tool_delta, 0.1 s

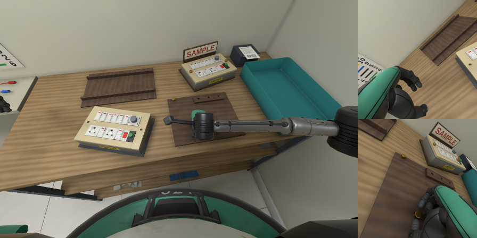R 66 517 290, -2 100 -2, 15 2 99, 14, tips 17 26 107, 17 68 108, 6 43 74, -10 41 66, -22 39 60. L -530 335 230, 1 100 1, 3 1 -100, 36, tips 15 -21 125, 24 -73 125, 7 -72 125, -10 -41 66, -22 -39 60. Base. Head -2 53. Camera 528, 0 84 55, 100 0 0

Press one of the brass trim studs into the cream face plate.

R500500500500500500499t500502500i501498500m500500500l500500500 L500500500500500500501t500501500i500499501m499499501r500500500l500500500 E500500
